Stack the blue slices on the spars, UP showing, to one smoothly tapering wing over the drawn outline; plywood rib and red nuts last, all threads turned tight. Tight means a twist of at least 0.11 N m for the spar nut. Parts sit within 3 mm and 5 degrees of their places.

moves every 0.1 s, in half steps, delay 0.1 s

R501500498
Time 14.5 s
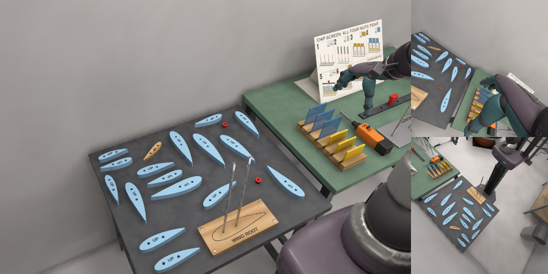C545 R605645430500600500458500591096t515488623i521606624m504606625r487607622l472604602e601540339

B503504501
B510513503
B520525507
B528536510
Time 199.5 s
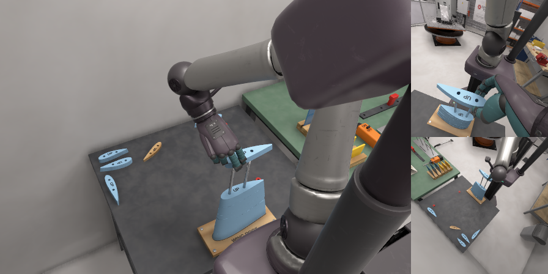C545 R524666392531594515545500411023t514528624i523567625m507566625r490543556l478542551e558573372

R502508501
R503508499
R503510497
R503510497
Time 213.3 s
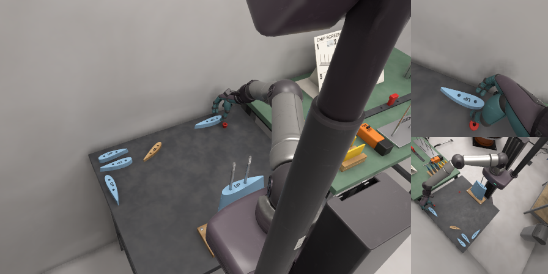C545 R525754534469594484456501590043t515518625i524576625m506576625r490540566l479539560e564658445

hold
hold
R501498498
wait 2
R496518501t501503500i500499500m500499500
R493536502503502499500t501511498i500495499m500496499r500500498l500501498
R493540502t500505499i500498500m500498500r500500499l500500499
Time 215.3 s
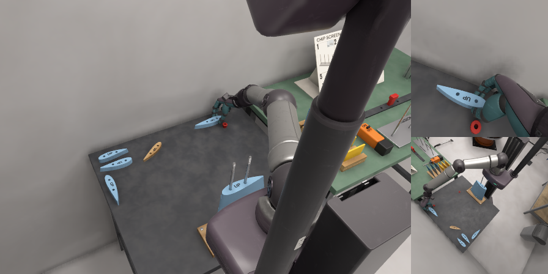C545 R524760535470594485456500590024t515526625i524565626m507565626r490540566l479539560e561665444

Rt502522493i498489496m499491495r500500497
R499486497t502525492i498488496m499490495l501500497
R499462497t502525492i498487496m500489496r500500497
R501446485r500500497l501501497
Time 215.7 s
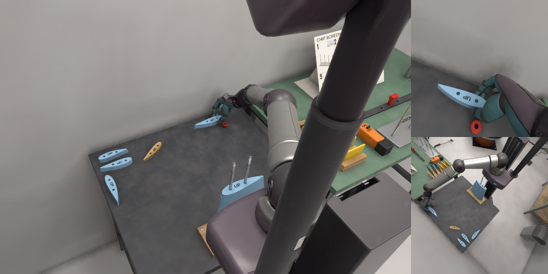C545 R524758535470594485456500590022t515527624i523565626m506564625r490540563l479539557e562663444

R500442462500502500500
R499444434500510500500r500500497l500500498
R497442415500520500500t503524492l500500498
R495436401500532500500i498487496r500501497l500500498
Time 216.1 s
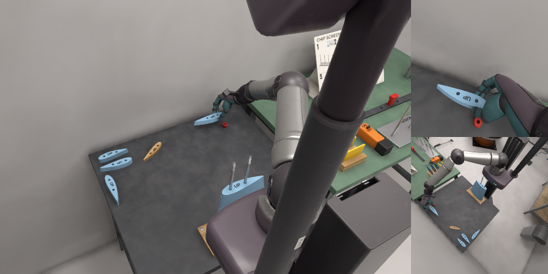C545 R524747525468594488463499593022t515527624i524564626m507564626r490540559l479540554e570644444

R495432391499548502500
R495428384497562501500m499489495r500501498l500501498
R494426380497570501500
R492424379498574499500
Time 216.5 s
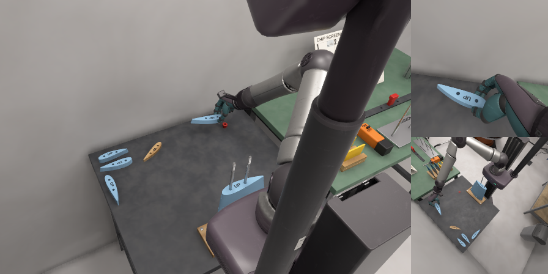C545 R523735507465594500498499600022t515527624i524564626m506564625r490541557l478541552e583624436

R490424380498576499500r499501499l500501499e528432461
R489422382498578499500e498432470
R488422384498578499500e472432476
R490424387498578499500r500502499e456434481
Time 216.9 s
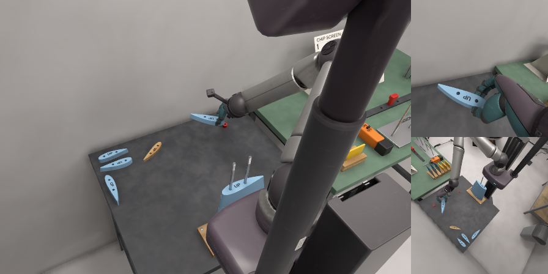C545 R522724491468594513537500593022t515527624i524564626m506564625r490542556l478542551e586613430

R490424387498578499500e444438485
R490424387498578499500
R490424385498578499500
R490424387498578499500
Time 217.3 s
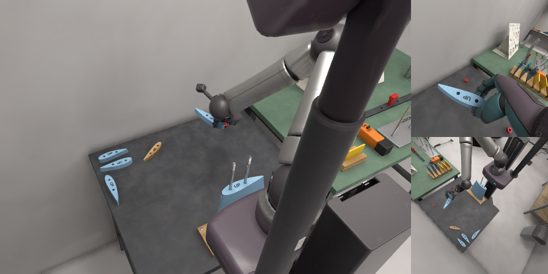C545 R521710472477594526574500567022t515527624i524564626m506564625r490543556l478542551e577602427

R491424387498578499500
R491424389498578499500e444464483
R491424389498578499500e449470483
R491426389500578500500e455472483
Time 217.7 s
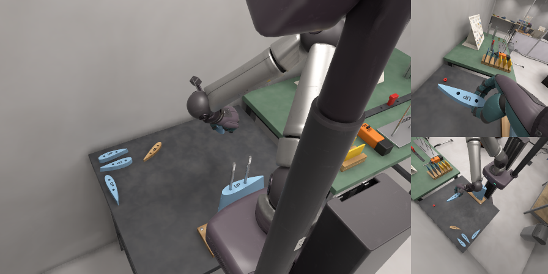C545 R520698454490594533596500528022t515527624i524564626m506564625r490543556l478542551e567595423

R493424390500580500500
R493424390500580500500
R495424391497580501500
R495426391497580501500
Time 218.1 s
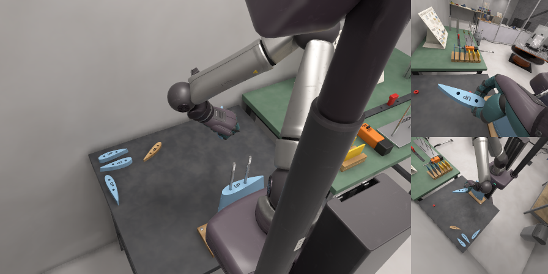C545 R520685436506594535599500483022t515527624i524564626m506564625r490543556l478542551e562589418

R498426392497580501500
R498428392499580502500
R500428392499580502500e510456440
R502430393499578502500e517454432
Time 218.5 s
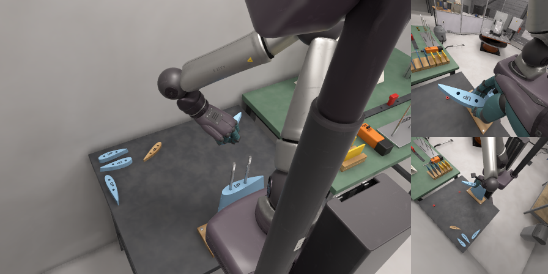C545 R521671415522594528578500437022t515527624i524564626m506564625r490543556l478542551e561581409

R504438400499570502500
R506450407499560502500e522462429
R505462411499552502500e549504491
R505480411499540502500e568550561
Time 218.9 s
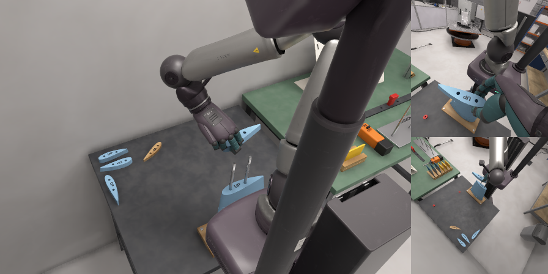C545 R523663398530593519553500415022t515527624i524564626m506564625r490543556l478542551e565575398

R505498415497530501500e568582605
R505510430497520501500e543578597
R501516446t501524492m499490496e519558568
R499512466499506502500e506532538
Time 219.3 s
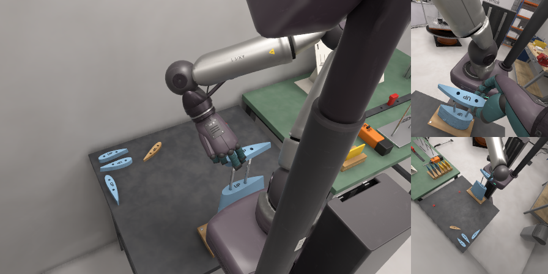C545 R524664388532594515544500410022t515527624i524564626m506564625r490543556l478542551e574586413

hold
R500502494
hold
hold
hold
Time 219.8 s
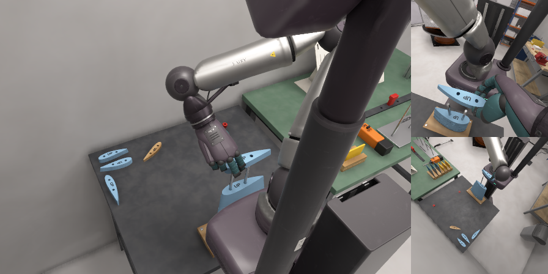C545 R523665386531594515543500410022t514527624i524564626m506564625r490543556l478542551e574588415

hold
hold
R503500499
hold
R503502499
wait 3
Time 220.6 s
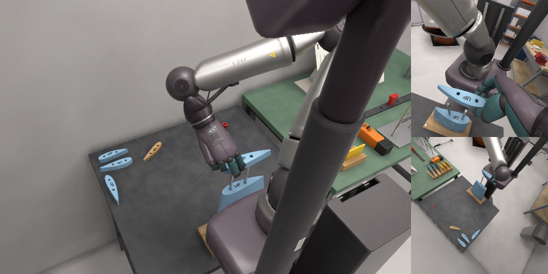C545 R524665386531594515543500410022t514527624i524564626m506564625r490543556l478542551e574588415

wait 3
R504500518
R509502537500498500500
R510506539
R508508528
R504508514
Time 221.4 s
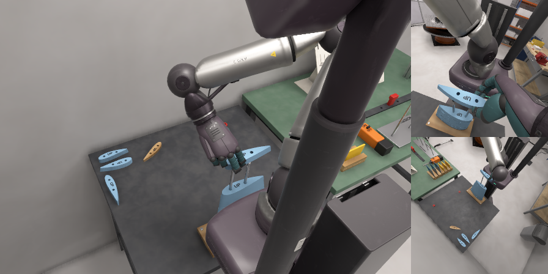C545 R525666391531594515544500410022t514527624i524564626m506564625r490543556l478542551e575590416

R503508505
R502508501
R503510499
R501510498
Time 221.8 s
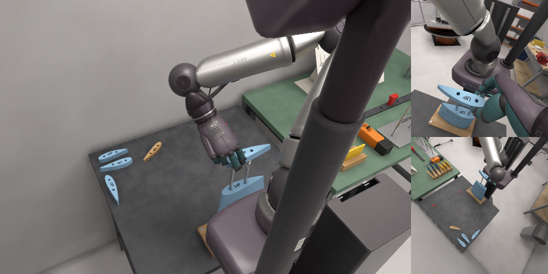C545 R525667392531594515544500410022t514527624i524564626m506564625r490543556l478542551e575591417

R501510498
R501508498
hold
hold
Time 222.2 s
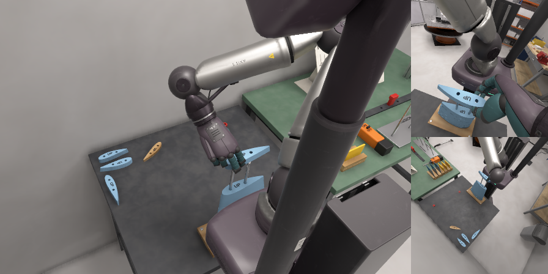C545 R525669392531594515544500410022t514527624i524564626m506564625r490543556l478542551e574591417

hold
R504524501
R504542506
R505540504
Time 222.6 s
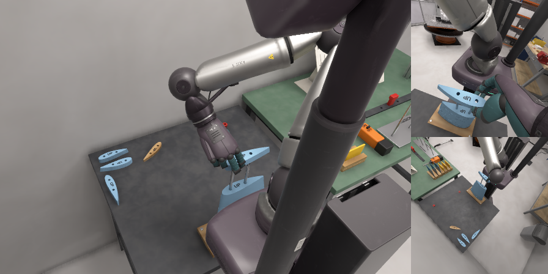C545 R525673393531594515544500410022t514528624i524565626m506564625r490543556l478542551e574592419

R502520501
R501504492
R498502487
R496502492
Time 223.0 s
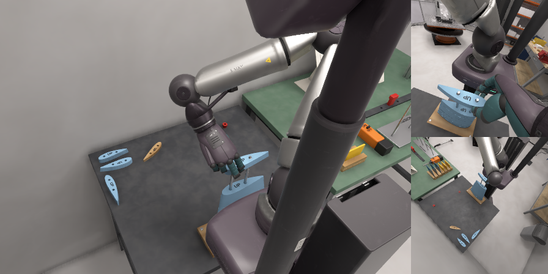C545 R525674392531594515544500410022t514528624i524565626m506564625r490543556l478542551e573593420

R497500503e497508508
R506500502
R511500498
R509504497
